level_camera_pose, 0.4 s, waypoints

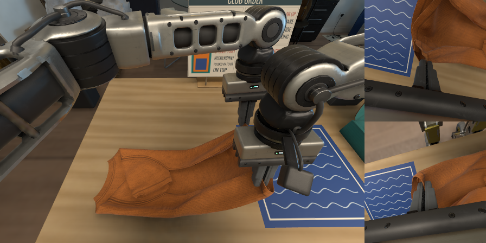R 152 313 117, 10 98 -19, -99 10 -1, 3. L 157 313 267, 11 98 -19, -99 11 0, 2. Base. Head 0 50. Camera 1296, 0 77 64, 100 0 0
R538578279510598481401510499003 L539578317511598481401511500002 B500500500 E500500

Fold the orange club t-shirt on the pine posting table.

R543574280513597480401514500000 L544574317513597480401513500000 B499500500 E500501
